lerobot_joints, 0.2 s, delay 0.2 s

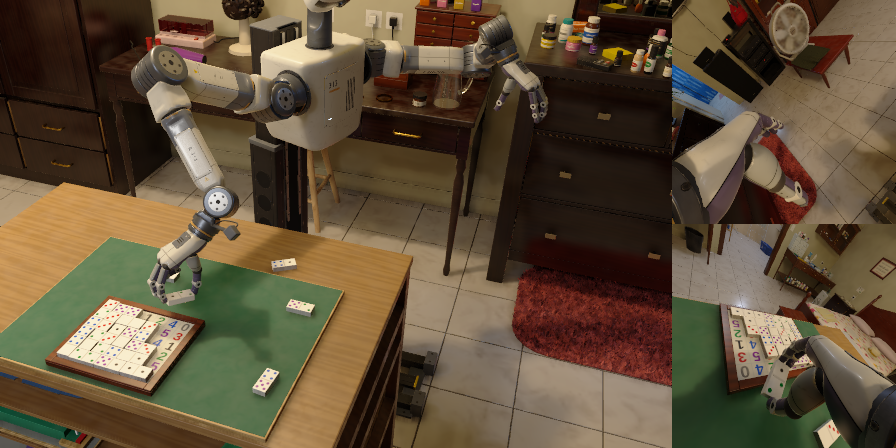R joints 24 121 -68 113 54 -64 137, 218 -715 900, 4 -18 -98, -36 -92 15, 56, tips 15 10 125, 24 80 125, 7 81 125, -10 42 56, -22 42 51. L joints 83 46 -53 107 63 -101 49, 569 214 1110, 0 0 -100, -100 0 0, 96, tips 15 12 123, 21 -106 124, 4 -106 125, -13 -107 122, -28 -104 102. Torso joints 650. Base. Camera 1151 -1399 1814, -50 67 -55, 80 60 2
{"right_j1.pos": 23.9, "right_j2.pos": 121.0, "right_j3.pos": -68.2, "right_j4.pos": 113.0, "right_j5.pos": 54.5, "right_j6.pos": -63.9, "right_j7.pos": 137.2, "right_grip.pos": 58, "right_thumb_x.pos": 14.8, "right_thumb_y.pos": 10.0, "right_thumb_z.pos": 124.5, "right_index_x.pos": 24.0, "right_index_y.pos": 80.5, "right_index_z.pos": 125.4, "right_middle_x.pos": 6.8, "right_middle_y.pos": 80.5, "right_middle_z.pos": 125.2, "right_ring_x.pos": -10.3, "right_ring_y.pos": 42.3, "right_ring_z.pos": 56.0, "right_little_x.pos": -21.9, "right_little_y.pos": 41.6, "right_little_z.pos": 50.7, "left_j1.pos": 83.4, "left_j2.pos": 45.6, "left_j3.pos": -53.0, "left_j4.pos": 107.2, "left_j5.pos": 62.8, "left_j6.pos": -100.5, "left_j7.pos": 49.2, "left_grip.pos": 100, "left_thumb_x.pos": 15.0, "left_thumb_y.pos": 12.0, "left_thumb_z.pos": 123.1, "left_index_x.pos": 21.1, "left_index_y.pos": -105.6, "left_index_z.pos": 124.2, "left_middle_x.pos": 4.0, "left_middle_y.pos": -106.2, "left_middle_z.pos": 125.3, "left_ring_x.pos": -12.6, "left_ring_y.pos": -106.9, "left_ring_z.pos": 121.5, "left_little_x.pos": -28.1, "left_little_y.pos": -104.4, "left_little_z.pos": 102.2, "t1.pos": 649.6, "forward.pos": 0.0, "left.pos": 0.0, "turn_left.pos": 0.0}

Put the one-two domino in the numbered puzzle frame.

{"right_j1.pos": 23.1, "right_j2.pos": 106.3, "right_j3.pos": -56.6, "right_j4.pos": 82.7, "right_j5.pos": 82.1, "right_j6.pos": -88.3, "right_j7.pos": 138.7, "right_grip.pos": 43, "right_thumb_x.pos": 15.3, "right_thumb_y.pos": 22.3, "right_thumb_z.pos": 123.6, "right_index_x.pos": 22.9, "right_index_y.pos": 74.4, "right_index_z.pos": 124.4, "right_middle_x.pos": 6.6, "right_middle_y.pos": 74.3, "right_middle_z.pos": 124.2, "right_ring_x.pos": -10.5, "right_ring_y.pos": 42.6, "right_ring_z.pos": 55.9, "right_little_x.pos": -21.1, "right_little_y.pos": 40.8, "right_little_z.pos": 51.1, "left_j1.pos": 83.3, "left_j2.pos": 45.8, "left_j3.pos": -52.9, "left_j4.pos": 107.3, "left_j5.pos": 62.9, "left_j6.pos": -100.5, "left_j7.pos": 49.2, "left_grip.pos": 100, "left_thumb_x.pos": 15.0, "left_thumb_y.pos": 12.0, "left_thumb_z.pos": 123.1, "left_index_x.pos": 21.1, "left_index_y.pos": -105.6, "left_index_z.pos": 124.2, "left_middle_x.pos": 4.0, "left_middle_y.pos": -106.2, "left_middle_z.pos": 125.3, "left_ring_x.pos": -12.6, "left_ring_y.pos": -106.9, "left_ring_z.pos": 121.5, "left_little_x.pos": -28.2, "left_little_y.pos": -104.4, "left_little_z.pos": 102.2, "t1.pos": 649.6, "forward.pos": 0.0, "left.pos": 0.1, "turn_left.pos": 0.0}
